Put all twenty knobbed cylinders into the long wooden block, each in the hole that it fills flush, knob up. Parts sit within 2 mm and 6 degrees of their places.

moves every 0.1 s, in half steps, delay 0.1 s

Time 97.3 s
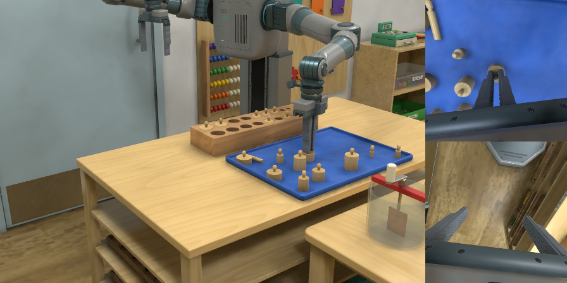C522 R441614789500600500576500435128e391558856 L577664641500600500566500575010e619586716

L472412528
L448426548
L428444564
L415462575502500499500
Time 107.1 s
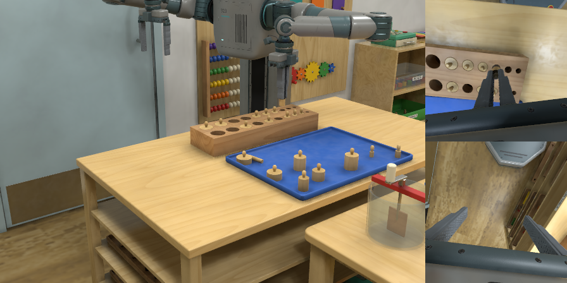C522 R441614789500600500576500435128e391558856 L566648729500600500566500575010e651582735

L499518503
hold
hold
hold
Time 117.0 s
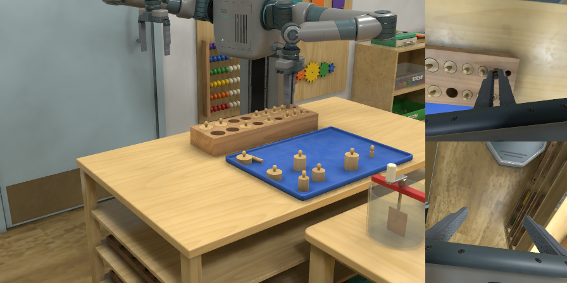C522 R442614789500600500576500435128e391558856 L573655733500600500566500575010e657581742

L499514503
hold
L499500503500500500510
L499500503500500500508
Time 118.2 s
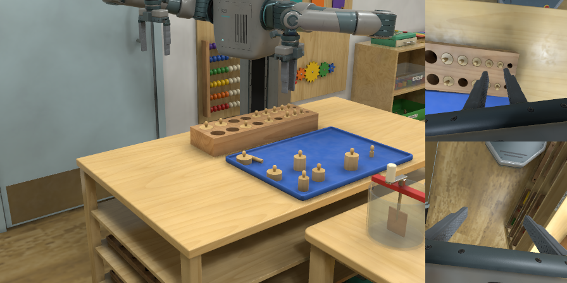C522 R442614789500600500576500435128e391558856 L570639726500600500566500575034e653580738

L443504389e430504441
L442512387e429504443
L442518387e428508446
L442524387e427508449
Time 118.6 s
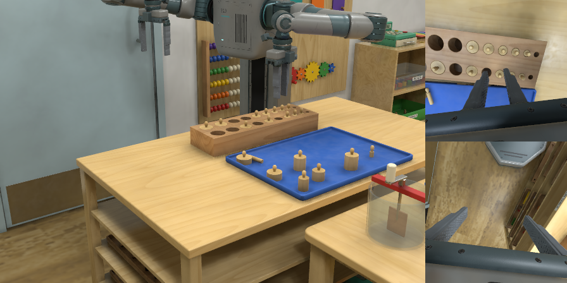C522 R441614789500600500576500435128e391559856 L560641706500600502566499575034e641581728

L443528389e421508451
L444528386
L443530389
L445532388
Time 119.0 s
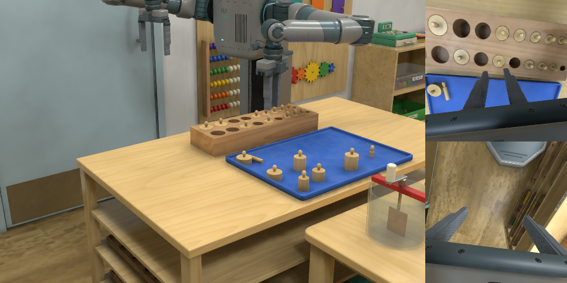C522 R441614789500600500576500435128e391558856 L550646686500600502566498575034e627582720

L443532389
L445532388
L443532389
L445534388
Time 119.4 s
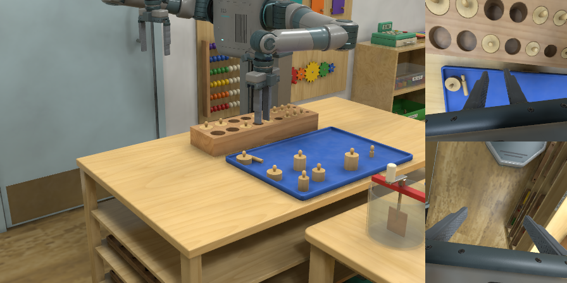C522 R441614789500600500576500435128e391558856 L541651669500600502566498575034e615585715

L443534389
L446534392
L448532396
L455528410
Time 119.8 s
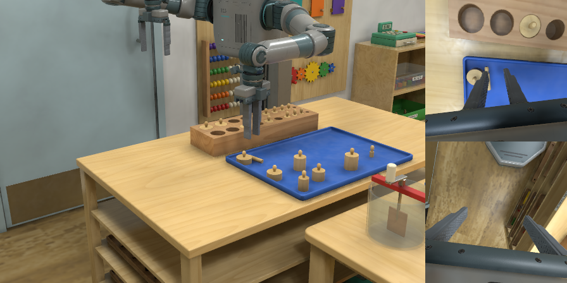C522 R441614789500600500576500435128e391558856 L531657650500600502566498575034e595587710

L465524430
L479514457
hold
L500500494
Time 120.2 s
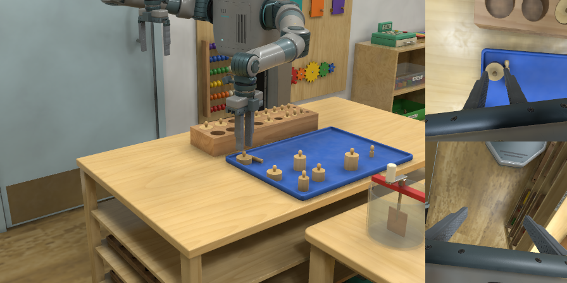C522 R441614789500600500576500435128e391558856 L525661638500600502566499575034e572589709

L502498499
hold
hold
L500518504498500501490
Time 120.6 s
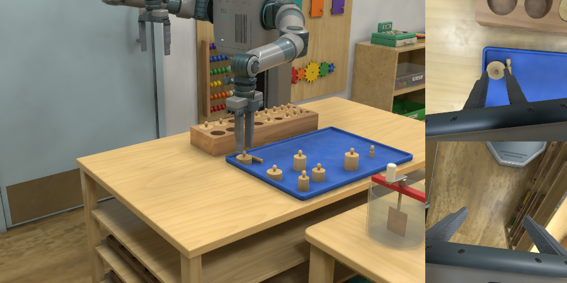C522 R441614789500600500576500435128e391558856 L525662637500600501566499575034e572589709

L500536504
L501538504
L501522502
L499506503
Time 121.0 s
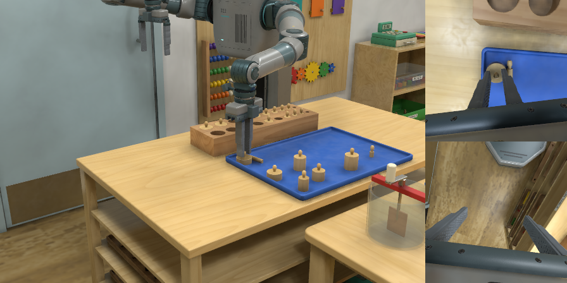C522 R441614789500600500576500435128e391558856 L525667637500600500566500575024e572592709

hold
hold
L501498504500500500476
hold
hold
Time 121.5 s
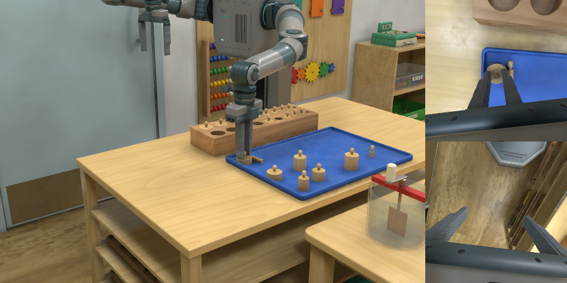C522 R441614789500600500576500435128e391558856 L525668637500600500566500575024e571592709

hold
L500492504
L500466504
L498436507
L488408524
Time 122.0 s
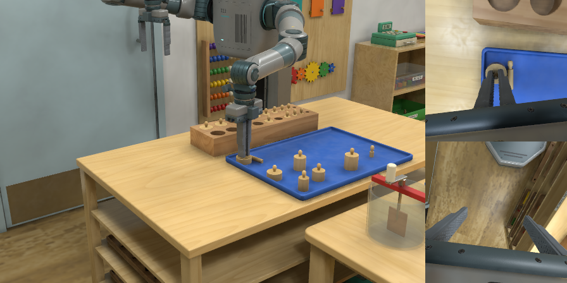C522 R441614789500600500576500435128e391558856 L525667637500600500566500575010e572592709

L474400544
L452414572
Re499506498 L437434593e516470498
Re500500500 L425454606
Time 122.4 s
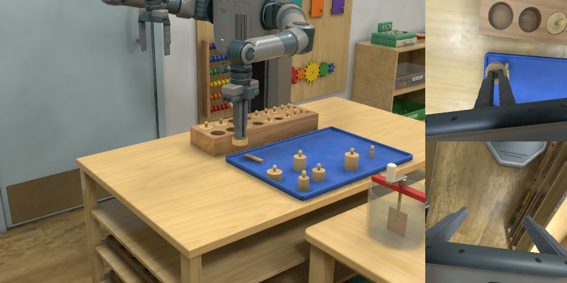C522 R442614789500600500576500435128e391558856 L520650645500600499566501575010e579584708

L425466608502500499500
L434478596
L449490575
L469504548
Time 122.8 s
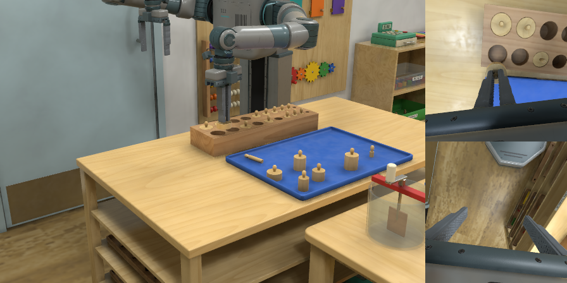C522 R441614789500600500576500435128e391558856 L508644662500600499566501575010e579582708

L486514525
L495514508
L499506503
hold
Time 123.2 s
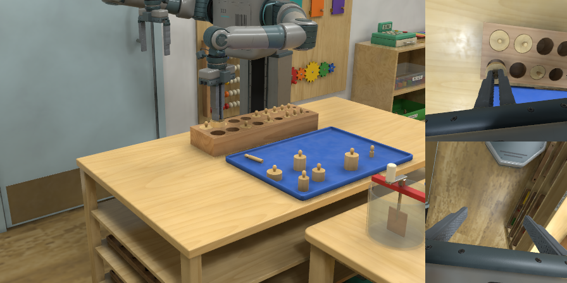C522 R441614789500600500576500435128e391558856 L505646666500600500566500575010e579583708

hold
L501516504
L501534504
L501542504
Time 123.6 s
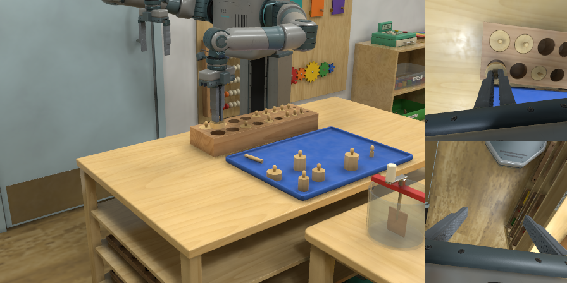C522 R441614789500600500576500435128e391558856 L505648666500600500566500575010e579583708

L499534503
hold
L499506503
hold
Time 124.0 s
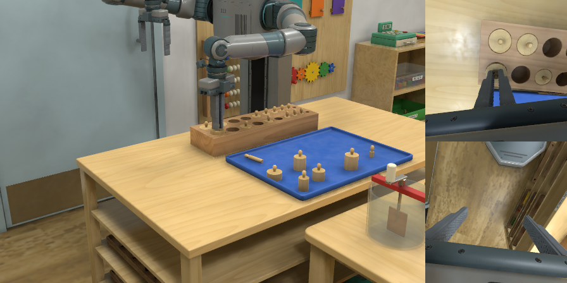C522 R441614789500600500576500435128e391558856 L505654666500600500566500575010e579586709

hold
L501506504
L501516504
L501516502
L501510502
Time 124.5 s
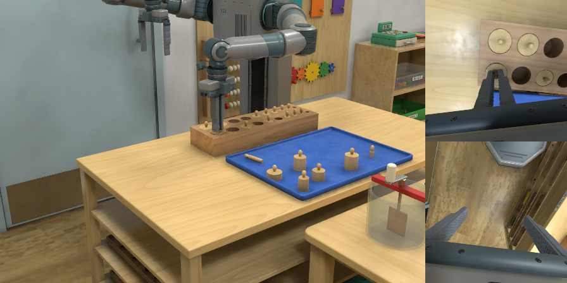C522 R441614789500600500576500435128e391558856 L505656666500600500566500575010e579587709

L499504503
L501500504500500500510
L501498504500500500508
L501498502
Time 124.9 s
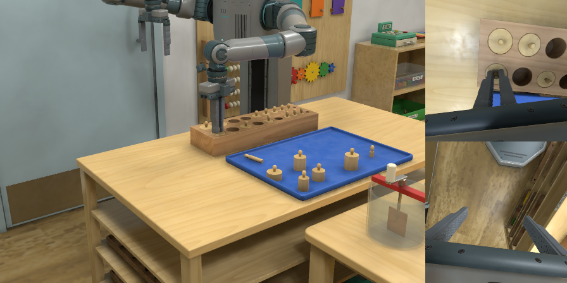C522 R441614789500600500576500435128e391558856 L505657666500600500566500575020e579588709

hold
L499492503
L499458503
L503428501497500499508
L518442487489502489500
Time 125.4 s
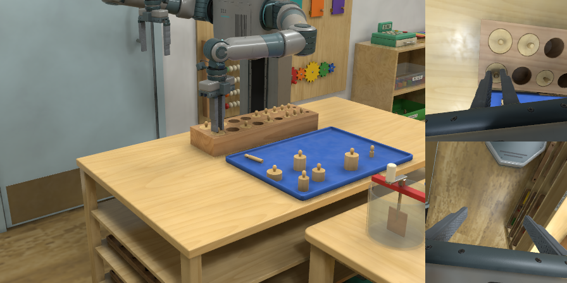C522 R441614789500600500576500435128e391558856 L505654666500600500566500575018e579587709

L537484473480504480500
L550520462474504471500
L554530456471504468500
L554530456469504469500
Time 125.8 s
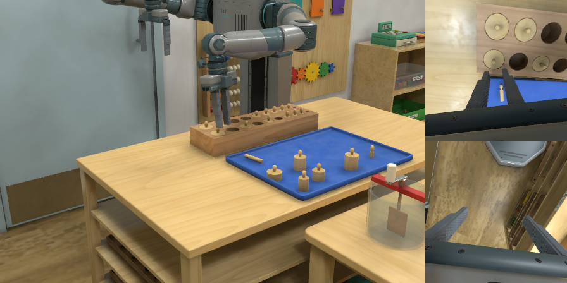C522 R441614789500600500576500435128e391558856 L512652660514598487568500573028e578584708

L555528458469506469500
L555526458469506469500
L554526456469504469500
L552526457469504469500
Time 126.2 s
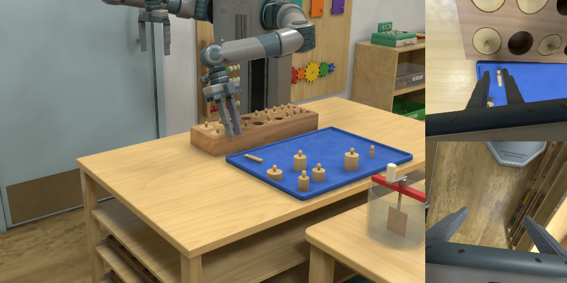C522 R441614789500600500576500435128e391558856 L520657653529591471570501571028e578585709

L552526457469504469500
L553526459469504469500
L548524463472504470500
L533514475480504480500
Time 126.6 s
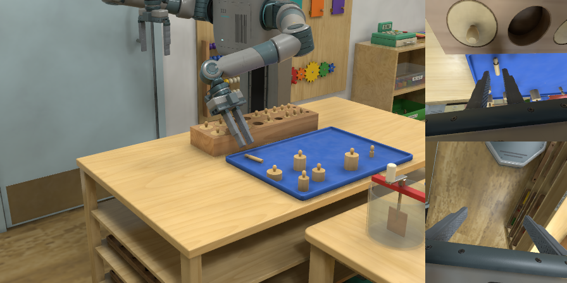C522 R441614789500600500576500435128e391558856 L531663644546575453572500570028e575589709

L517504487
hold
hold
hold
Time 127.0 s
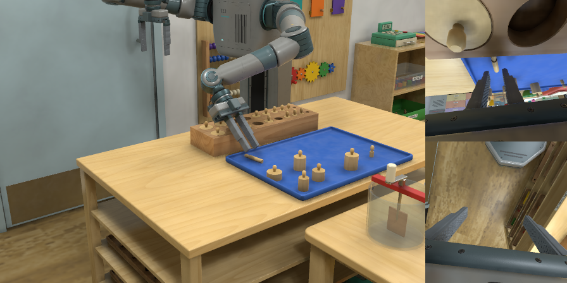C522 R441614789500600500576500435128e391558856 L533664642548571449573500569028e575590709

L509522495
L514542486
L515544488
L508526493
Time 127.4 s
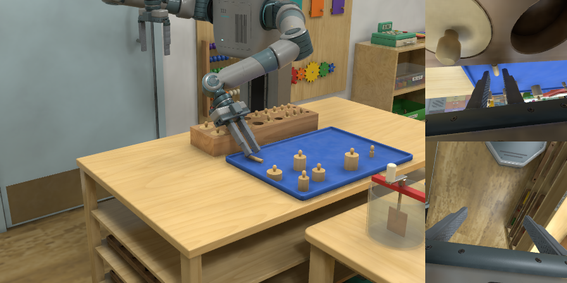C522 R441614789500600500576500435128e391558856 L534669640549571449572500569028e575593709

hold
hold
L500498504
L500498504500498500472
hold
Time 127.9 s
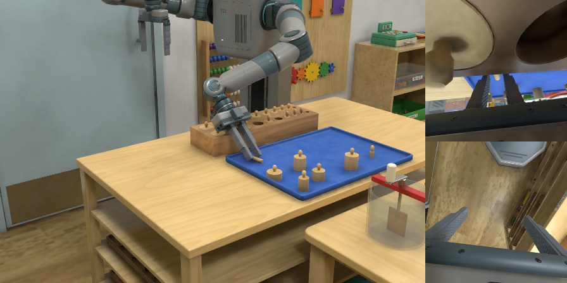C522 R441614789500600500576500435128e391558856 L535671640548571449573500569028e575593709

L501498502
hold
L501482502
L501454502
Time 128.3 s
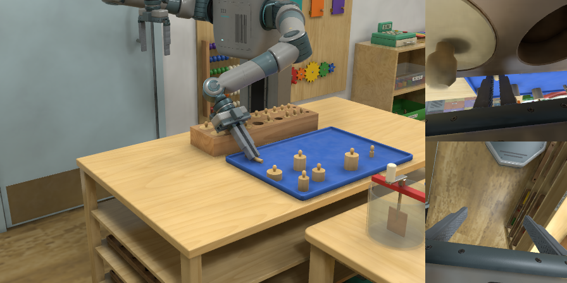C522 R441614789500600500576500435128e391558856 L535671640549571449572500569012e574593709

L501442502
L501458502
hold
L501494502
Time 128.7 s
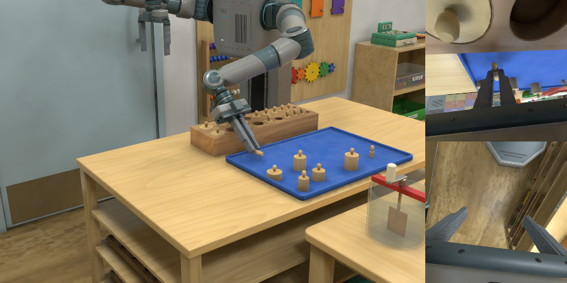C522 R441614789500600500576500435128e391558856 L535664640549571449572500569012e576590709

hold
hold
hold
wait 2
L501496504
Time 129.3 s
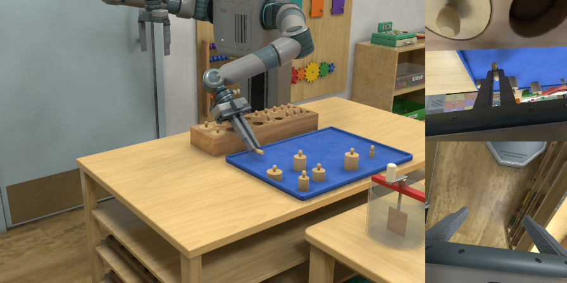C522 R441614789500600500576500435128e391558856 L535663640549571449572500569012e576589709

hold
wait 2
L501500504507496512500
L501500508514494525500
L502500510522490535500
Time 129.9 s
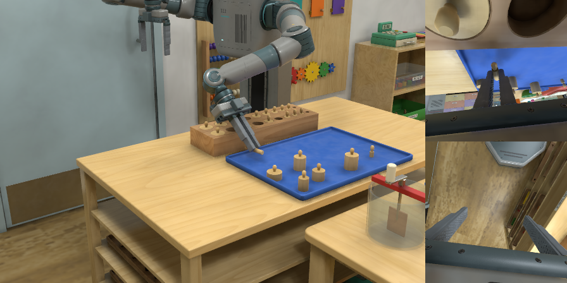C522 R441614789500600500576500435128e391558856 L535663640547574451571501570012e578589709

L502500512522490536500
L501500513523488538500
L500500511522488536500
L498498511522490536500
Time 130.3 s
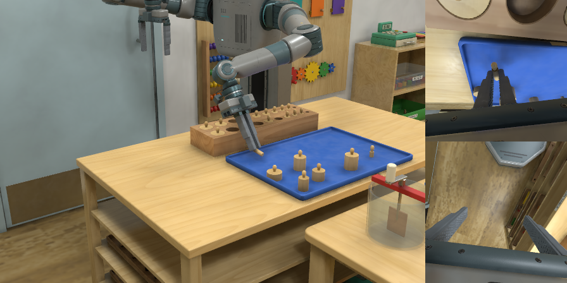C522 R441614789500600500576500435128e391558856 L535664642532588465566506575012e587588709

L498498511522490536500
L498496511523490538500
L498496511523488538500
L498494511523488538500
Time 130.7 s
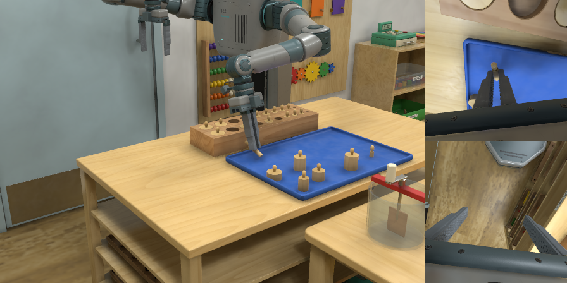C522 R441614789500600500576500435128e391558856 L535664643516596477560509580012e592588709

L496494512522488536500
L499494513522490536500
L496492512521490537500
L498492511521490537500
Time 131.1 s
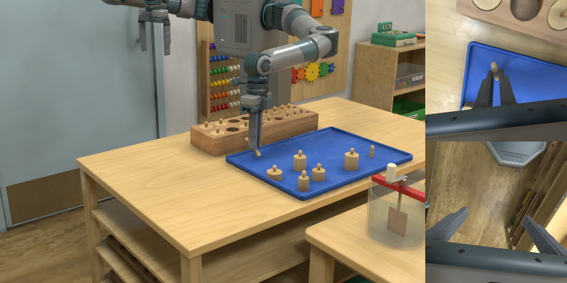C522 R441614789500600500576500435128e391558856 L534664645492599493551510586012e601591711

L496490512523488538500
L498490511523488538500
L497490510523488538500
L497490510522490536500
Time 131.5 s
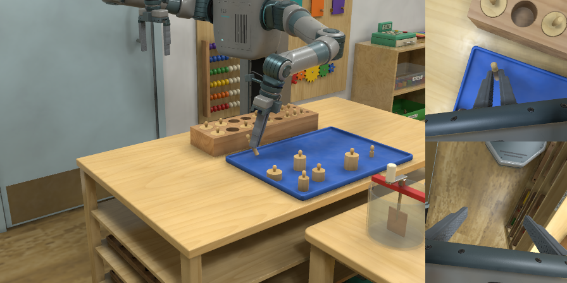C522 R441614789500600500576500435128e391558856 L534663647469595505542509590012e606594712

L497488510522490536500
L497486510522488536500
L497486510521488537500
L499486509521488537500
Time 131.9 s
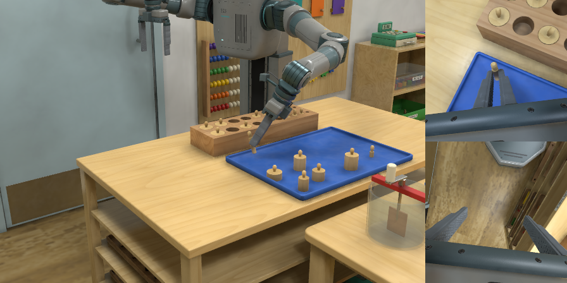C522 R441614789500600500576500435128e391558856 L533661648451586514536505593012e607597713

L499488509520490535500
L500506506516492526500
L500526504
L498532505
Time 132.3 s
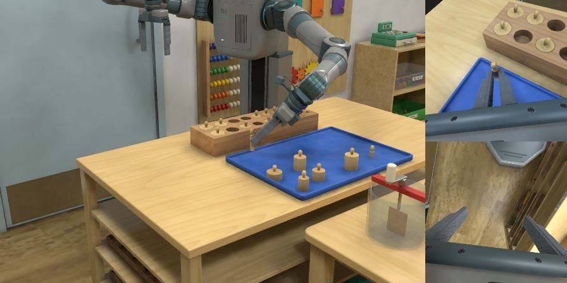C522 R442614789500600500576500435128e391558856 L533661649433571520529500596012e608603715

L499524503
hold
hold
hold
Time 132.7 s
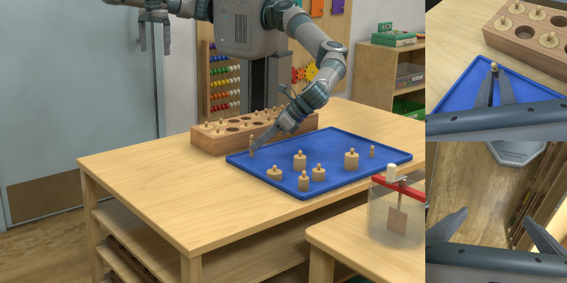C522 R441614789500600500576500435128e391558856 L533665649432570521528499596012e607604715

L500498504
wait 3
L499496503498500501515
hold
hold
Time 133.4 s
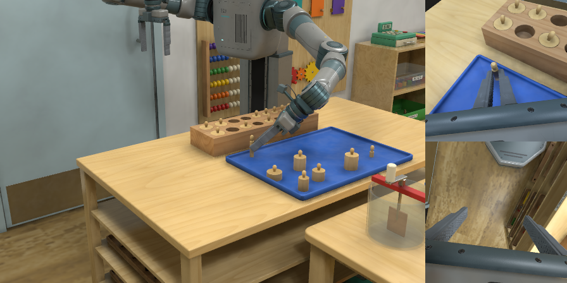C522 R441614789500600500576500435128e391558856 L533665649432571520528500596021e607604715

L501496504
L505488502
L515470499e498482494
L518450497
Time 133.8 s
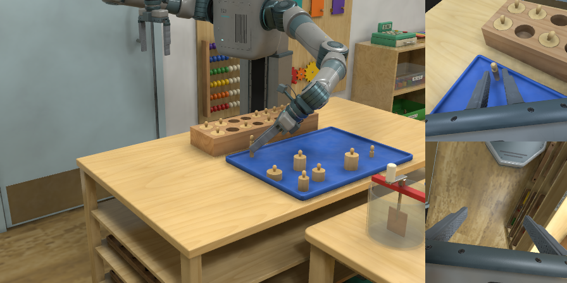C522 R441614789500600500576500435128e391558856 L533665649432570520528500596027e608604715

L516432498
L511422502
L509418501
L505434502499500492506
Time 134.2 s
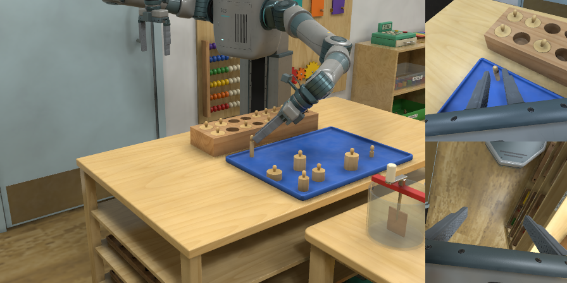C522 R442614789500600500576500435128e391558856 L536653648432571520528500596027e612597715

L497462503494502479500
L491488505492500467500
L489502506489500459500
L489504506486500458500
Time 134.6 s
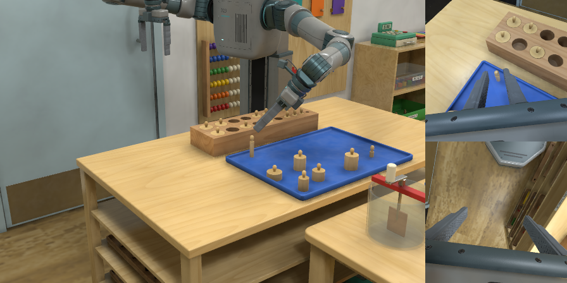C522 R442614789500600500576500435128e391558856 L536647648440578518529500596033e611593714

L489502506486500458500
L491502505487500460500
L491502505487500460500
L493502505487500460500
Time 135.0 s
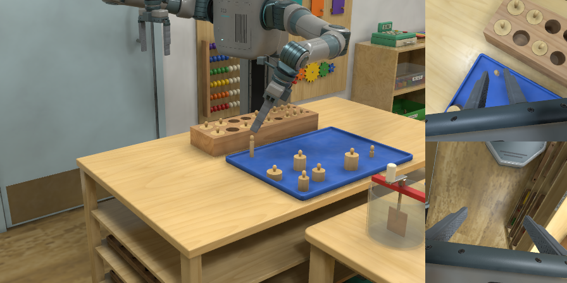C522 R441614789500600500576500435128e391558856 L534649648461591512528500596033e607589712

L491500505488500457500
L493498505488500457500
L491498505488500457500
L495498504489500466500
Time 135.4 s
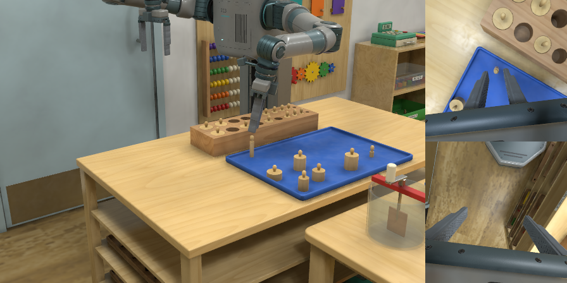C522 R441614789500600500576500435128e391558856 L533649649488599504528499596033e597584710

L497496503
hold
hold
hold
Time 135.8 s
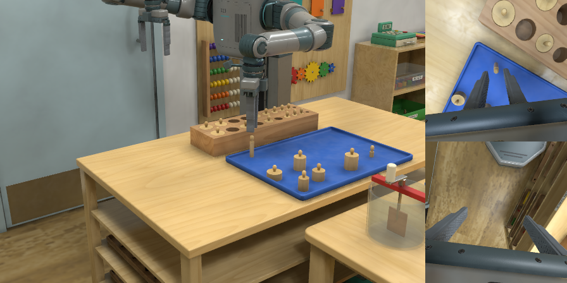C522 R441614789500600500576500435128e391558856 L532649649500600500528500596033e593583709

hold
hold
hold
L498496505
hold
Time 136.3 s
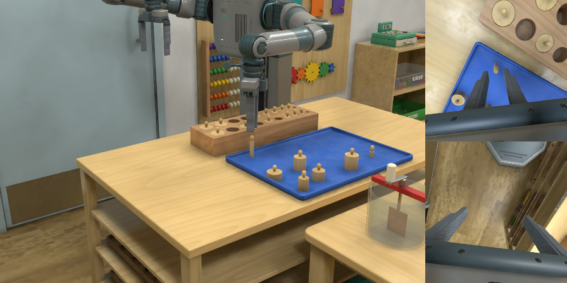C522 R441614789500600500576500435128e391558856 L532649649500600500528500596033e593583709

hold
hold
L501516502
L503536501499500498490
L503546501
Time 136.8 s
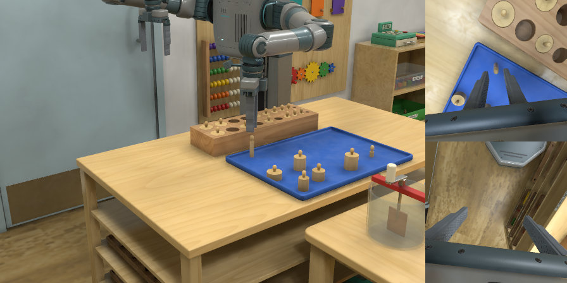C522 R441614789500600500576500435128e391558856 L532651649500600500528500596033e593584709

L501542502
L501528502
L500516504
hold
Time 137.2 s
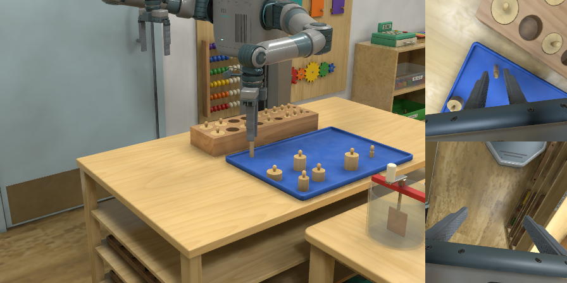C522 R441614789500600500576500435128e391558856 L532658649501600500528499596023e592587709

hold
hold
L501496502500500500476
hold
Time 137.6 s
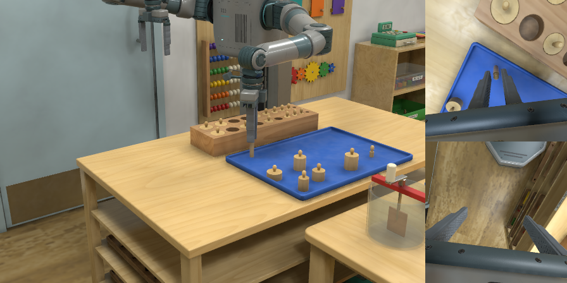C522 R441614789500600500576500435128e391558856 L532659649500600500528500596023e593587709

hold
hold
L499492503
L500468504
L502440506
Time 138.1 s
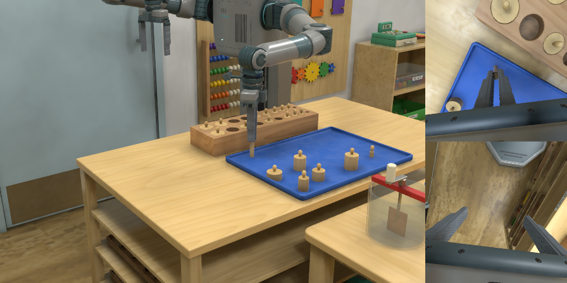C522 R441614789500600500576500435128e391558856 L532659649500600500528499596010e592587709

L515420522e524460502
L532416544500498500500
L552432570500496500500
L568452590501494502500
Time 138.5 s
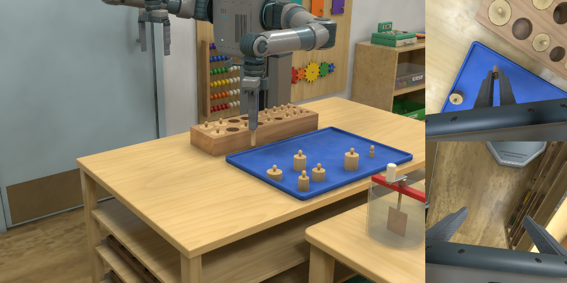C522 R441614789500600500576500435128e391558856 L534647652500600500528500596011e597581710

L579468601503494501500
L581476606
L582480608504494499500
L580482609
